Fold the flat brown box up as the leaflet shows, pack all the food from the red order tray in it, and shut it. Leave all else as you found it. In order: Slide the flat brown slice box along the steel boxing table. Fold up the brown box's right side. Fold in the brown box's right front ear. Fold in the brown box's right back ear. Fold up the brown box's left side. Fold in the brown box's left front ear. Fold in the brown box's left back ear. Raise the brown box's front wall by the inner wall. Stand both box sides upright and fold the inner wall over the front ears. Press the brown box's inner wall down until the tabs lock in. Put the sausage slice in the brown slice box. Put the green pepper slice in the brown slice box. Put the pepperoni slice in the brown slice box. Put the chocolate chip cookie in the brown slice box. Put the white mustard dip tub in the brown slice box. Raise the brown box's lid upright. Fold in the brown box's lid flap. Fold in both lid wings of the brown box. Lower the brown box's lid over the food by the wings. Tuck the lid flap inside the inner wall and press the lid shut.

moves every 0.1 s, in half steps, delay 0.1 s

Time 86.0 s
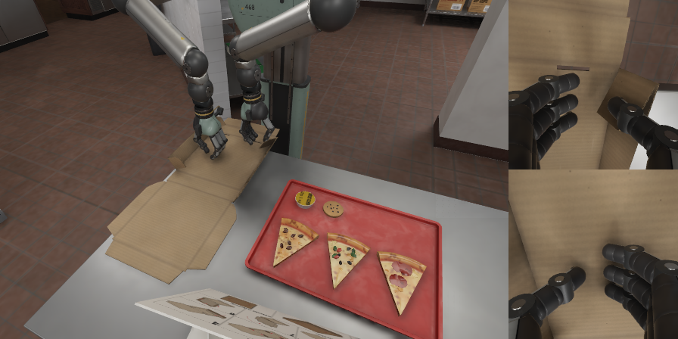C543 R458659448500600499592499461017t500483642i523518644m500518645r477518645e409545487 L502652456513599495591486462029t500524645i523478646m500477646r477477647e543542425

L497430479501500504500e540466492
L493452440506500516500e583478483
L489478409511500525500
L487496390514500528500
L487506387512500529500
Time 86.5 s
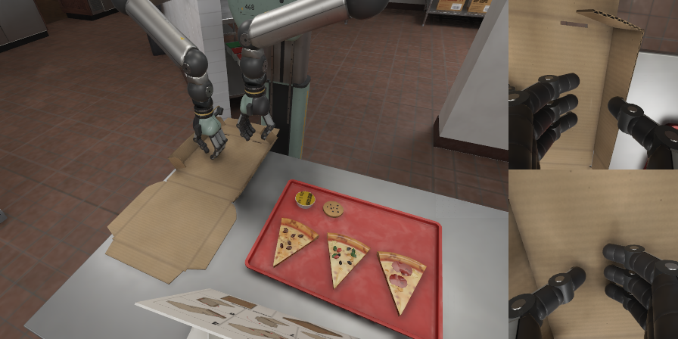C543 R458659448500600499592499461017t500483642i523518645m500518645r477518645e409545486 L500640442500600500592500461030t500524645i523478646m500477646r477477647e559535422

L485506386511500531500
L484506387511500531500e564520503
L482510388512500529500e541522501
L479520396510500523500e507528499
L472532410505500515500e472534495
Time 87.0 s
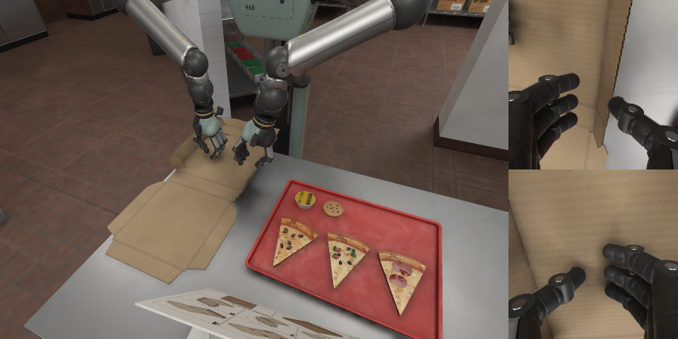C543 R458659448500600499592499461017t500483642i523518645m500518645r477518645e409545487 L495643411473596512588529463030t500524645i523478646m500477646r477477647e579541421

L466542427501500507500e446534496
L461550436e431536499
L455536460497500497500e422526502
L447508493494500490500e419506501
L447488522491500484500e426486506
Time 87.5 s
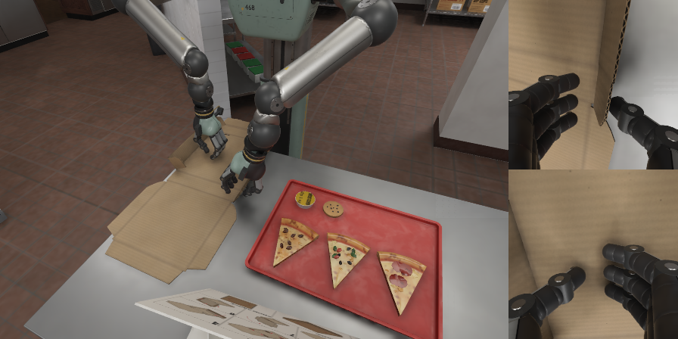C543 R458659448500600499592500461017t500483642i523518645m500518645r477518645e409545487 L485653394471595513587532463030t500524645i523478646m500477646r477477647e565549421

L455484536490500479500
L466488543490500477500
L477492549488500474500t500499500
L491496550487500469500
L506498550487498469500t500498500
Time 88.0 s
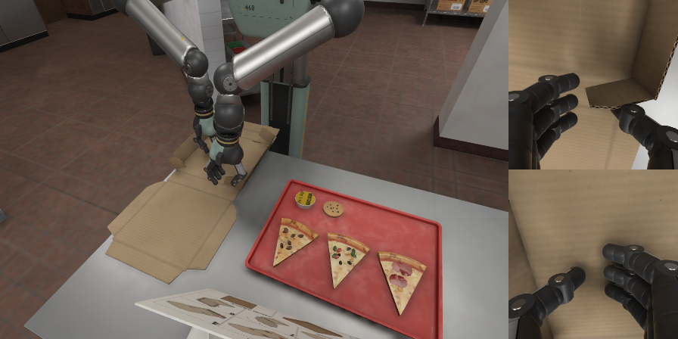C543 R458659448500600499592499461017t500483642i523518645m500518645r477518645e409545486 L476650404491600504591510461031t500526645i523478646m500477646r477477647e547544423

L521500545488498471500
L530504538489500475500
L534508526493500482500
L534510518498500491500
L532510512
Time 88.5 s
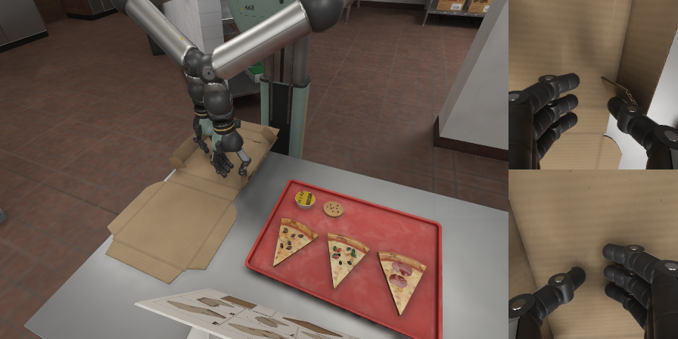C543 R458659448500600499592499461017t500483642i523518645m500518645r477518645e409545486 L483651413512599495591487462029t500524645i523478646m500477646r477477647e537542427

L527510506
L517508504
L507504502t500501500
L503480500t500502501e498476501
L503442500e500448503
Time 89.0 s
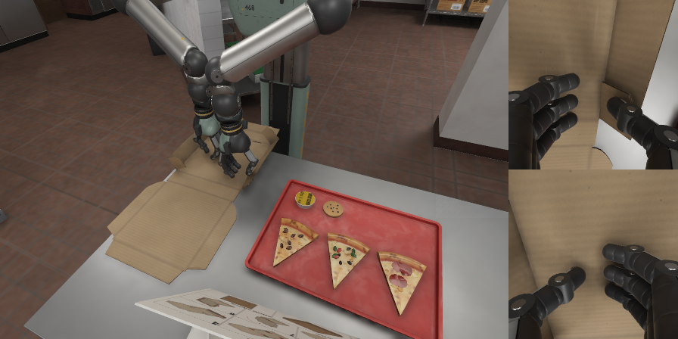C543 R458659448500600499592499461017t500483642i523518645m500518645r477518645e409545487 L488653415513599495591486461029t500523645i523478646m500477646r477477647e541543425

L501434502t500502501
L500464503t500501500
hold
hold
hold
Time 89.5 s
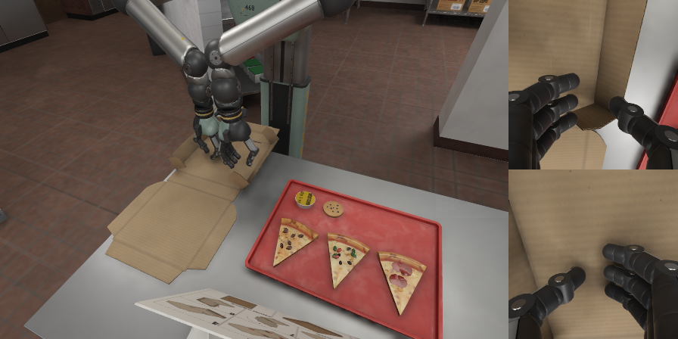C543 R458659448500600499592499461017t500483642i523518645m500518645r477518645e409545487 L488643415512599495591487461031t500525645i523478646m500477646r477477647e542534425

L500500500
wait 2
L500500500
hold
L500500500
hold
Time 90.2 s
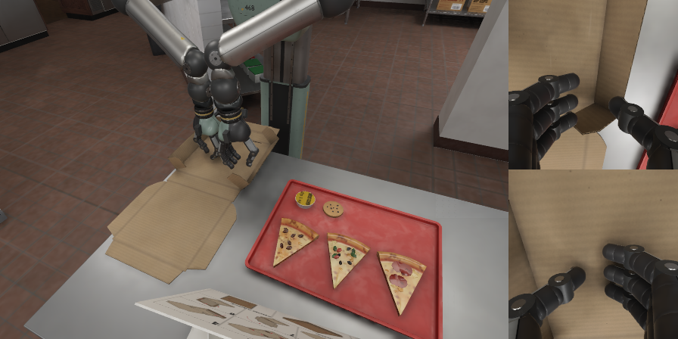C543 R458659448500600499592499461017t500483642i523518645m500518645r477518645e409545487 L488643415513599495591487461031t500525645i523478646m500477646r477477647e542535425

R498512510 L495500504t500501500i500498500m500498500r500498500
R498474510t500489503i500509502m500509502r500508502 L476504518502502506500t500505500i500494500m500495500r500495500
R501430510t500482503i500515502m500515502r500515502 L455508531506502513500t500508500i500491500m500492500r500492500
R502394509502500496500t500481500i500517500m500517500r500517500e482434519 L451512538506502516500t500511500i500489500m500490500r500490500
R504392523502502487500t500485500i500513500m500513500e465432536 L456520535505502515500t500512500i500488500m500488500r500488500
R502426557504510465500e425464578 L470532526504502510500
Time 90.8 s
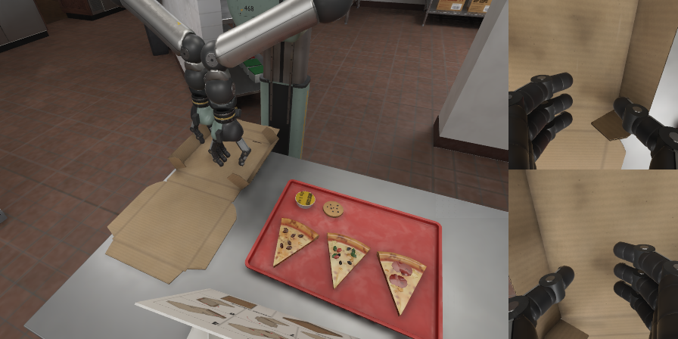C543 R458646450501600500592499461045t500468645i523531647m500531647r477531647e406537489 L479645419505600498591495460044t500531645i523470646m500470646r477470647e541537425

R499460588507514444500 L482542513502502506500
R497482606508516432500 L491544508
R498488608507518428500r500501500 L495540504
R501490611507518425500 L501530502
R506492614508518427500e455556674 L506518500
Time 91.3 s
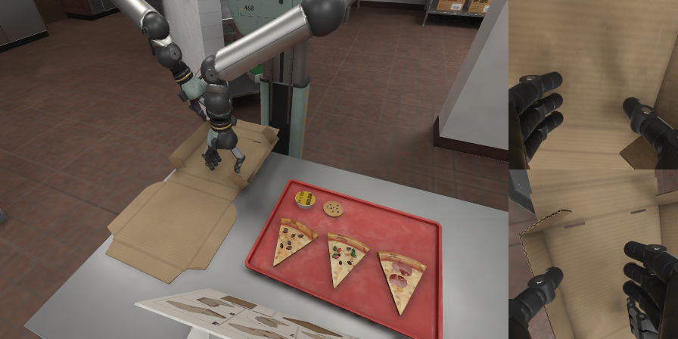C543 R459634471548588502576460449061t500460645i523539646m500539647r477539647e381540524 L474656423500600500591500459061t500540645i523461646m500461646r477461647e538545426

R514516607501514443500e479546637 L506512500
R521546598491510463500 L506512500
R525568584484504482500 L504512499
R525580568480502499500 L504516499
R518558540487500506500 L504518499
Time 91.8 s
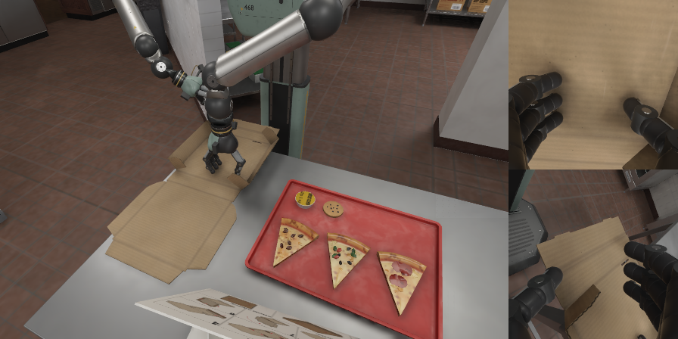C543 R464641499581559493546430445062t500459645i523539646m500539647r477539647e375553558 L474658423500600500591500459062t500540645i523461646m500461646r477461646e537547426

R507524515495500504500 Lt500501500
Li500499501
hold
Lm500499501
hold
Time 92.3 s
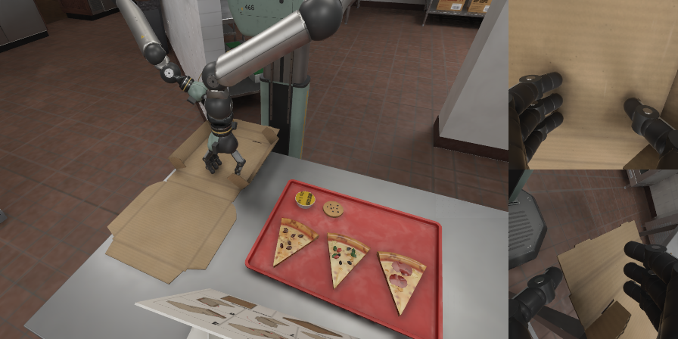C543 R466648504579560489547428449062t500459645i523539646m500539647r477539647e375556561 L474659423500600500591500459062t500541645i523462646m500461646r477461646e537547427

R503498497 Lr500499501
hold
Li500498501
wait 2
R503518503491500505500
R504536507481500509500 Lm500498501r500498501
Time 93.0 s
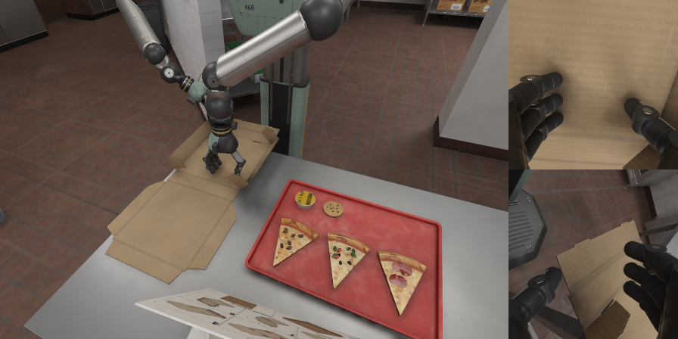C543 R466649503579560488548428450062t500459645i523539646m500539647r477539647e375556561 L474659423500600500591500459062t500541645i523462647m500462646r477462647e538547426

R504542510478500511500 Li500497501
R505540506479500510500 Lt500501501
R517526498487500506500
R528510489
R540500482
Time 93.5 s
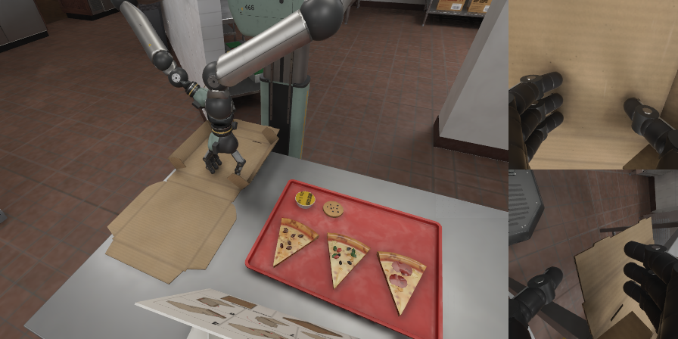C543 R468658505575563479553424462062t500459645i523539646m500539647r477539647e376560561 L474658423500600500591500459062t500540645i523462647m500461647r477461647e538547426

R544494480
R528470486507502496500
R509446489519502491500 Li500496500m500498500r500498500
R497436484526500488500
R492436475532498485500t500502500 Lm500497500
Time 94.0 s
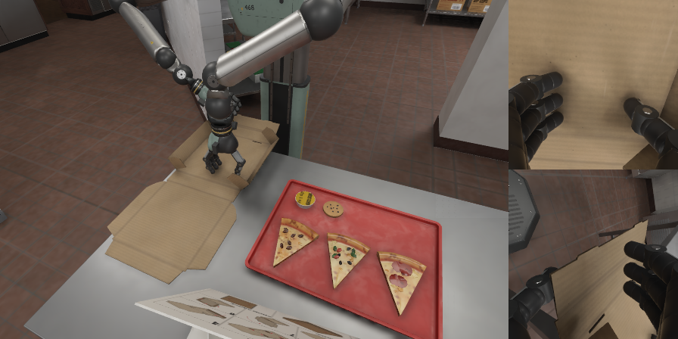C543 R474651501577562484550426454064t500457645i523539646m500539647r477539647e376561556 L474658423500600500591500459062t500540645i523462647m500461647r477461647e538547426

R487440464534498484500
R483442453528500486500t500503500 Lr500497501
R480444446518500493500t500504500
R477450443
R475462437t500505500 Li500496501
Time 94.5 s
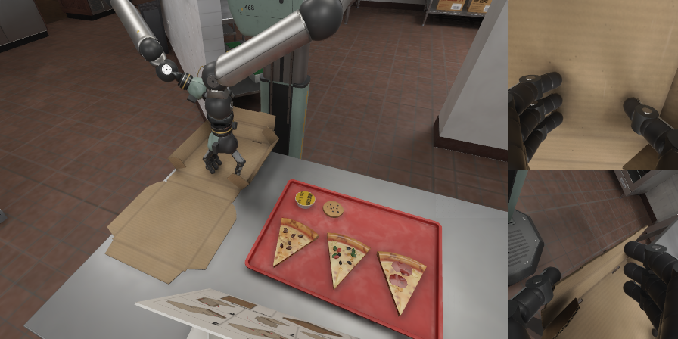C543 R470636490583556497543434439064t500457645i523539646m500539647r477539647e375556549 L474659423500600500591500459062t500540645i523461646m500461646r477461647e537547426

R472474434t500505499 Lt500502501
R472486434 Lm500498501
R473496436e507490457
R477506443
R479510452t500502500 Lt500503500
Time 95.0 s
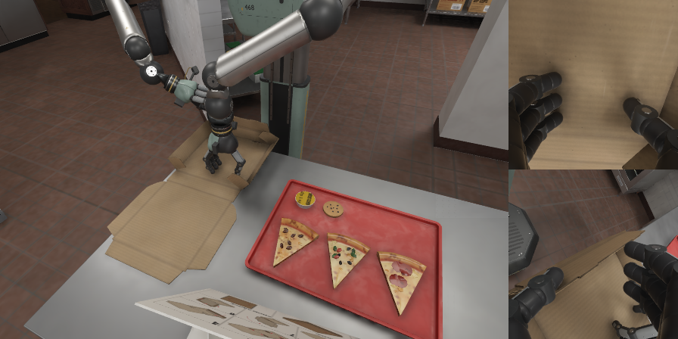C543 R462632474583556498543434438060t500461644i523539646m500539647r477539647e376553540 L474658423500600500591500459062t500540645i523461647m500461647r477461647e537547426

R487510469 Lr500498500
R498504491
R519494537t500501500
R538490581
R548510604 Lt500503501
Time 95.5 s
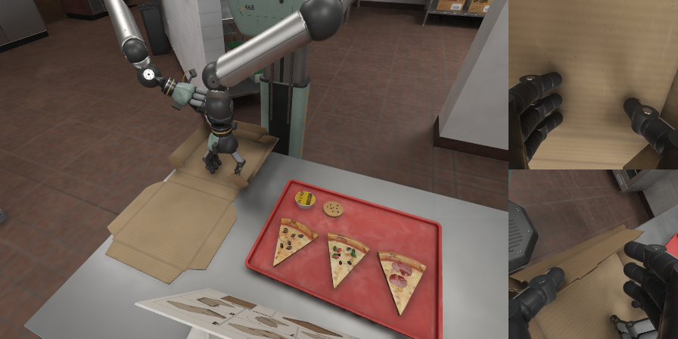C543 R463632475583556498543434438059t500462645i523539646m500539647r477539647e377553538 L474659423500600500591500459062t500540645i523461647m500461647r477461647e538547426

R542532604t500499501e495514555
R504536584e496506554
R465526560t500498500e496494554
R467512532
R488502510 Lr500499500
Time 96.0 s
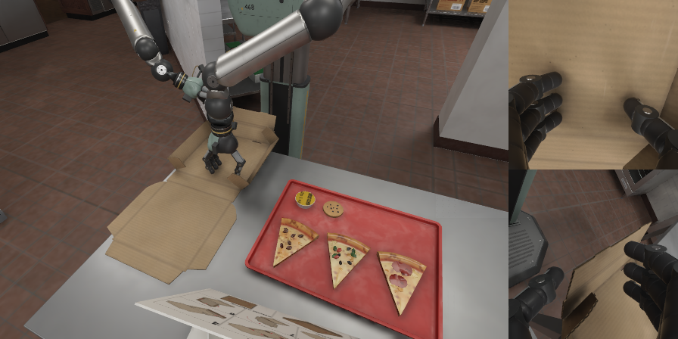C543 R464639497583556497543434439061t500460645i523539646m500539647r477539647e375554554 L474658423500600500591500459062t500540645i523461647m500461647r477460647e537547426

R500500500 Lt500503500
Lm500498500
R500500497496498501500 L506510500r500500501
R492502499478488508500 L506474500
R480504501460478518500 L507430502498502501500t500504501i500496500r500501500e518450493
